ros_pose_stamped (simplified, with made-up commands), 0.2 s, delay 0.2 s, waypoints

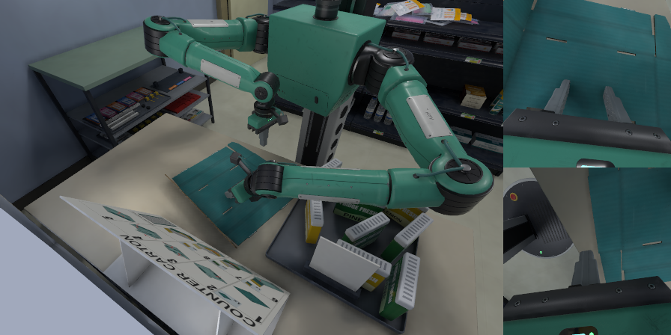R 351 7 58, 1 0 -100, 100 -5 1, 0. L 548 66 18, -4 -67 -74, -100 7 0, 54. Base. Camera 875 440 617, -51 -48 -71, -68 73 -1
right_pose: {position: {x: 0.3506, y: 0.0073, z: 0.0579}, orientation: {x: 0.726, y: 0.687, z: 0.004, w: 0.003}}
right_gripper: {position: 0.0000}
left_pose: {position: {x: 0.5475, y: 0.0661, z: 0.0182}, orientation: {x: 0.639, y: -0.682, z: 0.244, w: 0.261}}
left_gripper: {position: 0.0541}
base: {forward: 0.0000, left: 0.0000, turn_left: 0.000}

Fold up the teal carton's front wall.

right_pose: {position: {x: 0.3506, y: 0.0073, z: 0.0379}, orientation: {x: 0.726, y: 0.687, z: 0.004, w: 0.002}}
left_pose: {position: {x: 0.5461, y: 0.0676, z: 0.0102}, orientation: {x: 0.645, y: -0.678, z: 0.243, w: 0.256}}
left_gripper: {position: 0.0543}
base: {forward: 0.0001, left: -0.0002, turn_left: -0.001}
